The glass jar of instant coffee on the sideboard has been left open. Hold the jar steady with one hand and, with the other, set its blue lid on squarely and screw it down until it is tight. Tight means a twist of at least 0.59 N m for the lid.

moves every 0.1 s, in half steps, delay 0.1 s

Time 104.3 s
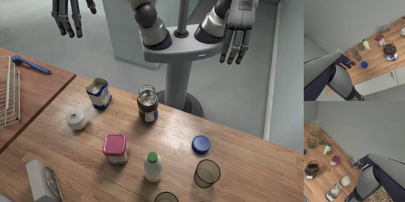C553 R450573380499600500479500402106t516488636i528615637m506616638r482616634 L558595377499600500521500598106t517512636i528385637m506384638r482384634

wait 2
Lr501510502
Lr504541499
Lr506569479
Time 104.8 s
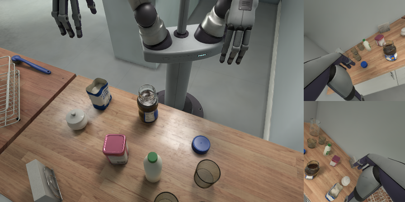C553 R450573380499600500479500402106t516488636i528615637m505616638r482616634 L558595377499600500521500598106t517512636i528385637m505384638r483389635

Lr505570459
Lr503543463
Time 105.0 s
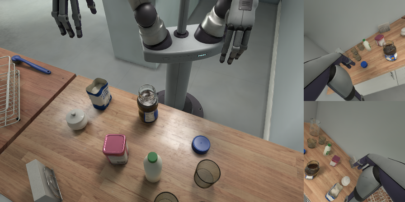C553 R450573380499600500479500402106t516488636i528615637m505616638r482616634 L558595377499600500521500598106t517512636i528385637m505384638r487438626

hold
Lr500505490
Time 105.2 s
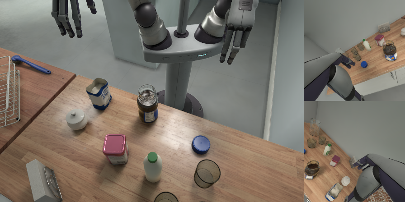C553 R450573380499600500479500402106t516488636i528615637m505616638r482616634 L558595377499600500521500598106t517512636i528385637m505384638r489465599

Lr500503491
R504506496504498498500t500503501i500498501m500499500r500497500 L497506492500496500500t500494501i499506501m500506500
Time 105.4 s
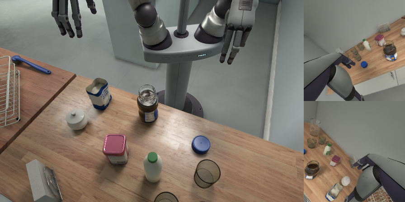C553 R450573380499600500479500402106t516488636i528615637m506616638r482616634 L558595377499600500521500598106t516512636i528385637m506384638r489467594

R509516489508496495500t500511503i500494502m500496501 L495514482500490500500t500489501i499511501m500512500
R516530479513494491500t500503501i500498501m500499500 L489528467500484500500t500492502i500505501m500505500r500501498
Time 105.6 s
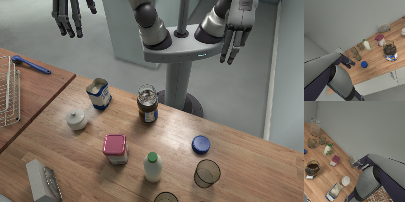C553 R451574379501600502480502402106t516489636i528614638m505615638r483614634 L558596375499600500519500598105t517509636i528388638m506387638r489469589

R524540470519490484500t500511502i500494501m500495500 L482540451500476500500t500480503i499510501m500511500r500502495
R527550462522486480500t500496499i500502500m500499500 L479548439500470500500t500497500i500502500m500503500r500501500
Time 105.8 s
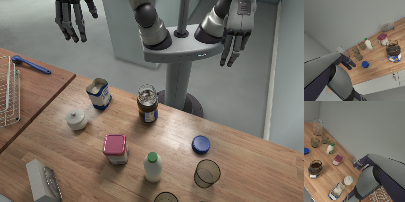C553 R453577377505600508483509402102t516494638i528611639m506614638r483613634 L557599371499600500512500599094t517503637i528393639m506393638r489469588

R529554460522484476500 L477552436500466500500t500493500i500503500m500505500r500500499
R529556460520484474500m500501500 L477552436498466500500t501481499i499509501m500511499r500500497
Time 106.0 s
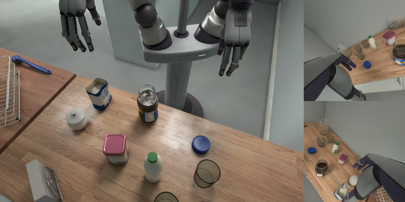C553 R456583373512598517489518402099t516496638i528610639m505612638r483613634 L554604364499600501500499600082t517495639i527397639m505397638r489470586

R531558459518484474500 L477554434498466498500t500505499i500500499m500499500r500499501
R531556461514484473500 L479552433498466500500t500496500i500503500m500503500r500501500
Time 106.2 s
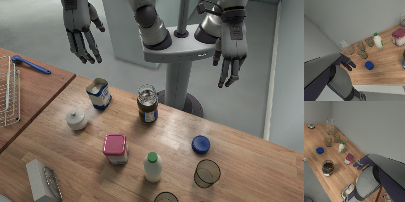C553 R460589369520595526498527404105t516491637i528612638m505612638r483613634 L552610357499600501487499599069t517487638i527401640m505403638r489470585

R529556462512484471500 L476554432500466500500t499515498i501494498m500493500r500499504
R527554464510484469500 L477554434500466500500
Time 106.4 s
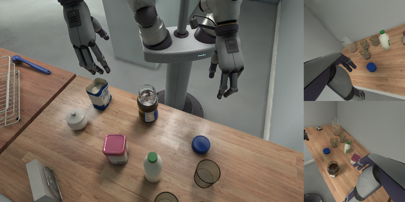C553 R464595365528590532507531405105t516491637i528613638m505612638r483613634 L549616350499600500474499596075t517492638i527400639m505401638r489470586

R527554464508484469500 L477554436498466498500
R527554466504484470500 L479556437498466498500i500499500
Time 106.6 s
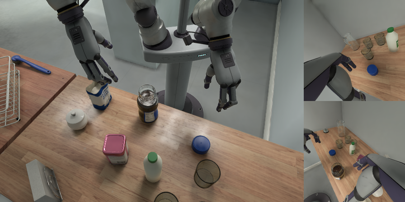C553 R467600361536585537516533407106t516491637i528612638m506612638r483613634 L547622342499600501461499592085t516499637i527397638m506397638r489469588

R528554468501484468500 L479558437498466500500
R528554470499484468500 L479558441498466500500
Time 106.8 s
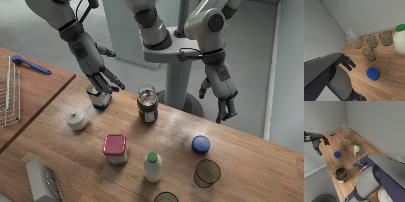C553 R471606358543580541526532409106t516491637i528612638m505612638r483613634 L545628336500600501450499586088t516500637i527396638m506397638r489469588

R528556470499486466500 L482560445500468498500
R526550474497488466500 L487550463500476498500
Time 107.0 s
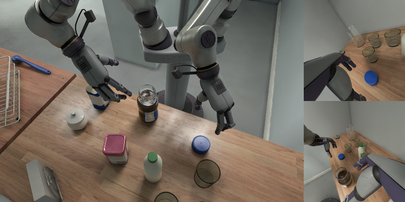C553 R474612355551574544535528411106t516491637i528612638m505612638r483613634 L543635329500600501439499579088t516501637i527396638m505397638r489469589

R526552476495488466500 L492538479498482500500
R527550482495490468500 L497520490498490500500
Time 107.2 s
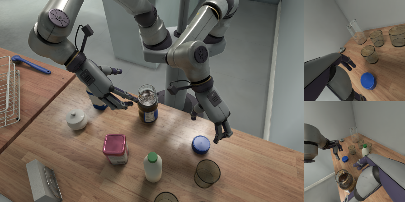C553 R477617352558568545543522412106t516491637i528612638m506612638r483613634 L541640326500600501433499574088t516501637i527396638m506396638r489469589

R525550486495492468500 L500510494
R519540492496494472500 L500502498500498500500
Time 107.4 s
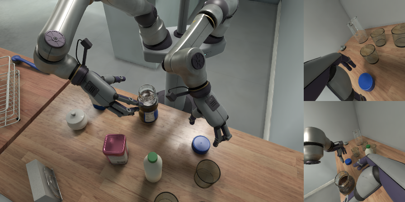C553 R481622350564561547548515414106t516491637i528612638m505612638r483613634 L541642325500600500430500572088t516501637i527396638m505396638r489469589

R514528497498496480500
R508516501499498490500 L498500500
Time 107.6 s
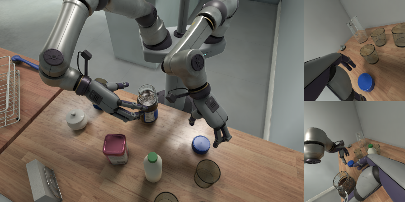C553 R483626349569556547551509415106t516491637i528612638m506612638r483613634 L541642325500600500430500571088t516501637i527396638m506396638r489469589

R504508502500500496500
R502502502
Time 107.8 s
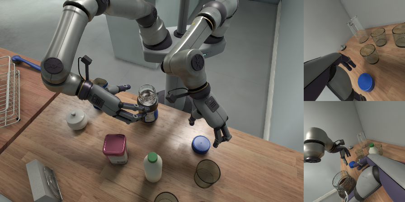C553 R484627349570554547552507415106t516491637i528612638m506612638r483613634 L541642325500600500430500571088t516501637i527396638m506396638r489469589

R500502500
hold
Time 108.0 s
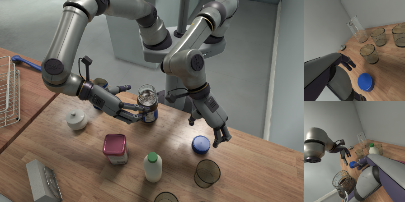C553 R484628349570553547552507415106t516491637i528612638m505612638r483613634 L541642325500600500430500571088t516501637i527396638m505396638r489469589

hold
L500502498t500498500i500501500m500501500
L502518494t500494500i500505500m500505500
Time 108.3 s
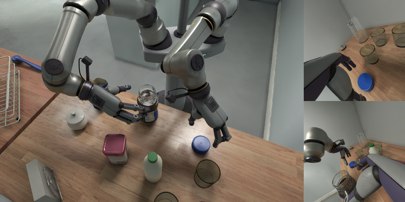C553 R484628350570553547552507415106t516491637i528612638m505612638r483613634 L541642325500600500430500571088t516501637i527396638m505397638r489469589

L501538490t500494500
L501556486498500500500t500494500i500505500m500505500
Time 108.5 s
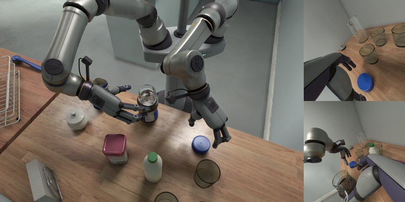C553 R484628350570553547552507415106t516491637i528612638m505612638r483613634 L541645324500600501430500571082t516497637i527399638m505399638r489469589

L501564488t500494500i500505500m500505500
L501556492t500494500i500505500m500505500
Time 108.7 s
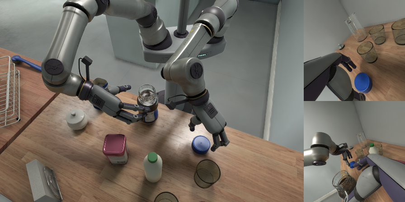C553 R484628350570553547552507415106t516491637i528612638m506612638r483613634 L541652322500600500430500571076t516494637i527402638m505402638r489469589

L500538496500502500500t500495500i500505500m500505500
L500518498t500495500i500505500m500505500
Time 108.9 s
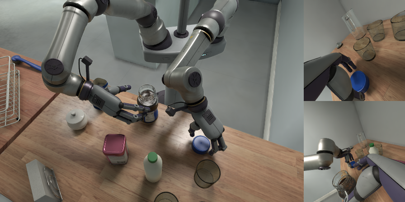C553 R484628350570553547552507415106t516491637i528612638m505612638r483613634 L541657322500600500430500571069t516490637i526405638m505405638r489469589

Lt500495500i500505500m500505500
Lt500495500i500505500m500505500
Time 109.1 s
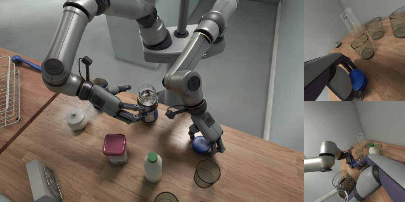C553 R484628350570553547552507415106t516491637i528612638m506612638r483613634 L541659322500600500430500572063t516488637i526408638m506408638r489469589

Li500505500m500505500
Lt500498500i500501500m500501500r500500499
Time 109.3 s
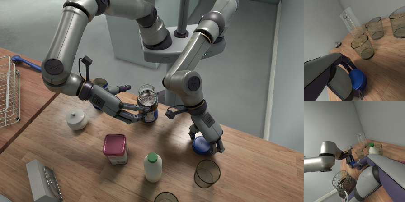C553 R484628350570553547552507415106t516491637i528612638m506612638r483613634 L541659322500600500430500572060t516487637i526411638m506411638r489469589

Lt501493500i500502500m500502500r500501497
Lt501488499i500504500m500504499r500502495
Lt501487499i500505500m500505499r500502495
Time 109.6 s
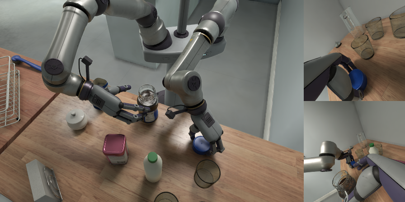C553 R484628350570553547552507415106t516491637i528612638m506612638r483613634 L541659322500600500430500572060t516486637i526410638m506410638r489469587

Li499507500m500507499r500501495
Lt500488499r500501495
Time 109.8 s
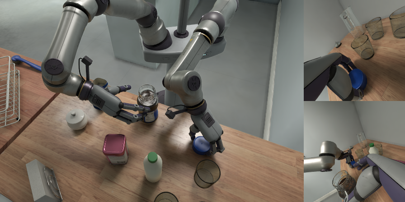C553 R484628350570553547552507415106t516491637i528612638m506612638r483613634 L541659322500600500430500572059t517485637i526410638m506410638r489471583

Lr500501495
Lr500501495
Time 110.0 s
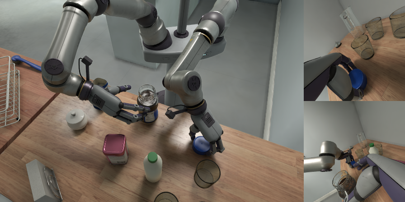C553 R484628350570553547552507415106t516491637i528612638m505612638r483613634 L541659322500600500430500572058t517485637i526411638m506411638r489471580

R502502500t500503500i500498500m500498500r500497500 L500498502r500501495
R506512504t500506500i500496500m500496500r500495500 L496482504r500501495
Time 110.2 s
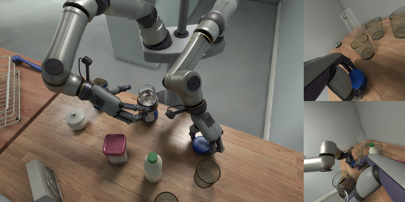C553 R484628350570553547552507415105t516491637i528612638m506612638r483613634 L541659322500600500430500572058t516485637i526411638m506411638r489472577

R514524505i500496500 L491462509r500500495
R523540508t500505500i500496500m500496500r500495500 L480438520500504500500
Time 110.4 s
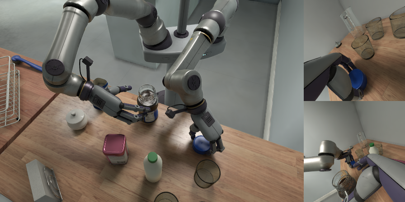C553 R485629350570553547552508415098t516495637i528609638m506610638r483609634 L541656322500600500430500572058t516485637i526411638m506411638r489473574

R529552512t500505500i500496500m500496500r500495500 L468426533500510500500r500500497
R527548514t500505500i500496500m500496500r500495500 L459420539500522500500
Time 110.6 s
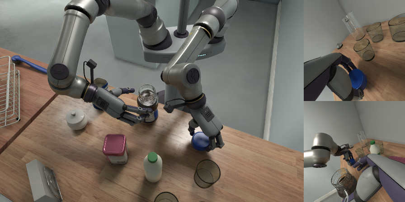C553 R487634351570553547552508415094t516498637i528607638m505608638r483607634 L538648325500600500432500573058t516485637i526411638m506411638r489472572

R523538512500500498500t500505500i500496500m500496500r500495500 L457426542500532500500
R517528509t500505500i500496500m500496500r500495500 L455428544500536500500
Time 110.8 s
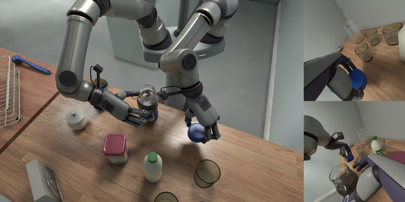C553 R490639353570553548552507415088t516501637i527604638m505605638r483604634 L534640329500600499439501580058t516485637i526411638m505411638r489472571

R513520507t500501500i500496500m500496500r500495500 L455430544502538500500
R508512505t499500500i500496500m500496500r500495500 L453432544502538500500
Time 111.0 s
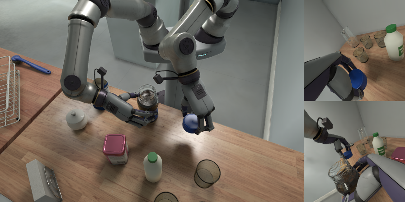C553 R492642354571552548552507415084t517502637i527602638m505603638r484601634 L529632334500600499451501587058t516485637i526411638m505411638r489473571

Ri500496500m500495500r500495500 L451434544500538502500
Ri500496500m500495500r500495500 L448436546500538502500
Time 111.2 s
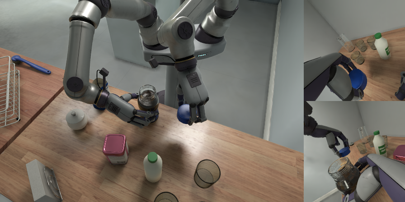C553 R493643354571553548552507415082t517502637i527600638m506601638r484598634 L523625339500600500464501593058t516485637i526411638m505411638r489473571

Ri500496500m500495500r500495500 L445438544502536500500
Ri500496500m500495500r500495500 L441446541502536500500
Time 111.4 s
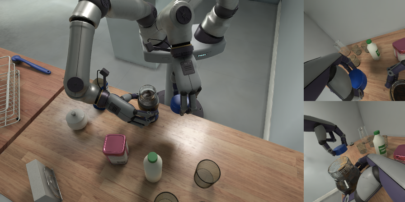C553 R493643354571553548552507415080t516501637i527597638m505597638r484595634 L518618344500600499478501598058t516485637i526411638m506411638r489473571

Ri500496500m500495500r500495500 L433452539500536502500
Ri500496500m500495500r500495500 L423468536500528500500
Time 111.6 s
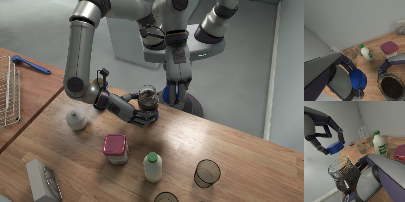C553 R493643354571553547552507415077t516501637i526595638m506594638r485592634 L511612348500600500492500600058t516485637i526411638m506411638r489473571

Ri500496500m500495500r500495500 L416484531500520500500
Ri500501500m500494500r500495500 L435502521
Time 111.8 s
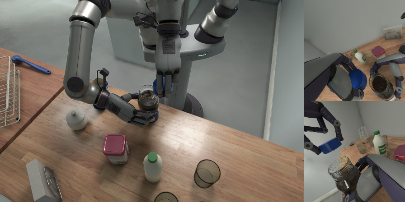C553 R493643354571553547552507415075t516502637i526594638m505591638r485589634 L501609352500600500502500600058t516485637i526411638m505411638r489473571

Rm500494500r500495500 L457508513
Rt501510501i500496500m500498499r500501500 L476508506
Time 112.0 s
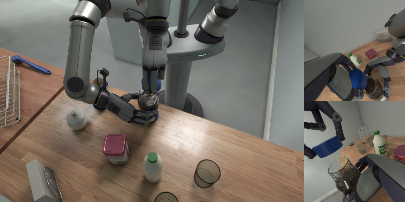C553 R493643354571553547552507415074t516501637i526594638m505589638r485586634 L495610354500600499504501600058t516485637i526411638m505411638r489473571

Rt501527499i499486499m500494498
Rt502543495i498477497m500490497r500502500
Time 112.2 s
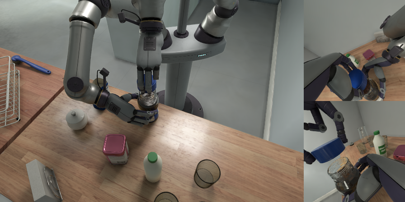C553 R493643354571553547552507415072t516502637i526593638m505589638r485586634 L493610355500600499504501600058t516485637i526411638m506411638r489473571

Rt503545493i498476496m500486496 L500500500
Rt504544492i498474496m500483496r500498500
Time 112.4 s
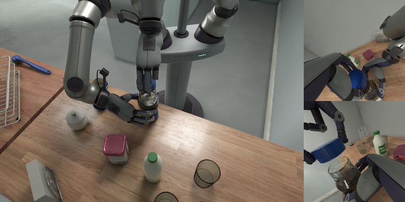C553 R493643354571553547552507415069t516506637i526592638m505590638r485587634 L493610355500600500504501600058t516485637i526411638m505411638r489473571

Rr501493499
Ri498473496
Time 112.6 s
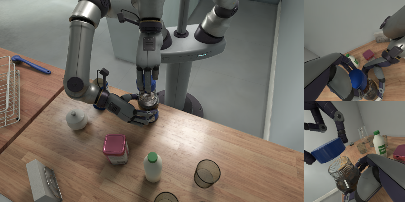C553 R493643354571553547552507415068t516506637i526592638m505589638r485586634 L493610355500600500504501600058t516485637i526411638m506411638r489473571

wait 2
L500502500498500500500t501477496i499512498m500512497r500499501
L500506504494502498500t502463492i499519497m500519495
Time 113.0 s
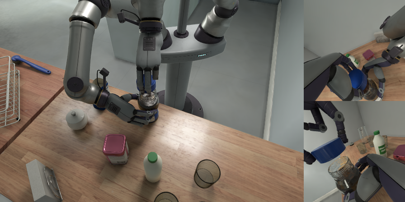C553 R493643354571553547552507415068t516506637i526592638m505589638r485585634 L493610355500600499504501600058t516485637i526411638m506411638r489473571

L501510508490502499500t503458488i498522496m500522493
L499510508490500499500t504457488i498523496m500523494r500500499
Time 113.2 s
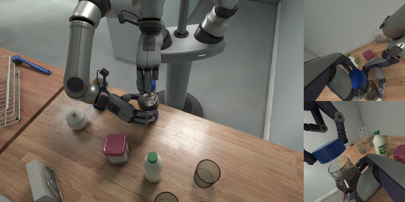C553 R493643354571553547552507415068t516506637i526592638m506589638r485585634 L493611355500600496505504600056t516484637i526412638m505412638r489472571

L499510508490500499500m500523493
L501508508490500499500
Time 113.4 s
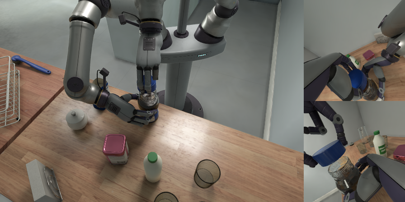C553 R493643354571553547552507415068t516506637i526592638m506589638r485585634 L493612356501600492504507600055t516483637i526412638m506412638r489472571

L501510508490500499500t504458487
L499510508490500499500
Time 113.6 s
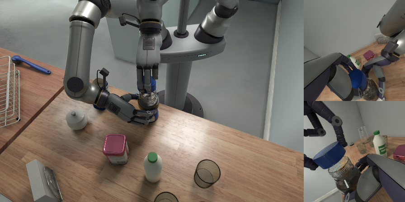C553 R493643354571553547552507415068t516506637i526592638m505589638r485585634 L493613356501599489504511599056t516484637i526412638m505412638r489472571

L499510510490500499500
L501510508490500499500
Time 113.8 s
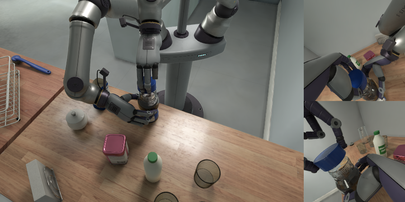C553 R493643354571553547552507415068t516506637i526592638m506589638r485585634 L493614357502599485505515599055t516483637i526412638m505412638r489472571

L501510508490502499500
L500510504
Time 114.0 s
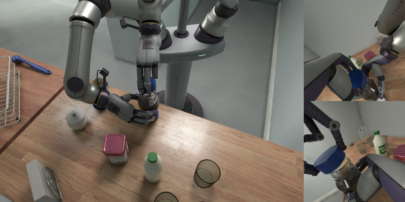C553 R493643354571553547552507415068t516506637i526592638m506589638r485585634 L493616358503598481505519598055t516483637i526412638m506412638r489472571

L500510500498498500500
L500508496500492502500
